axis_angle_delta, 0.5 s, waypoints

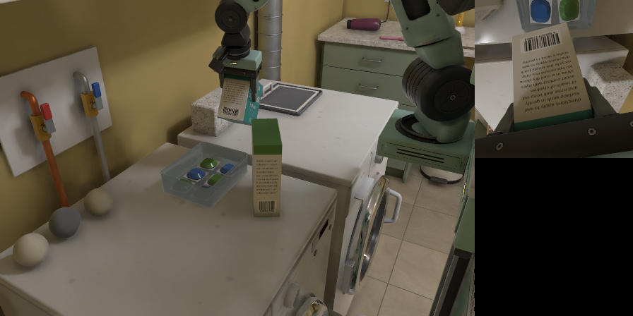R 674 -60 202, 9 -23 -97, 98 18 5, 69. Camera 177 785 591, 44 -74 -51, -86 -50 -3

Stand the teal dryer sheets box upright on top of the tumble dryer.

position: -0.3 -11.9 -3.7; rotation: -0.98 -0.13 0.13 21.7; gripper: 6.7
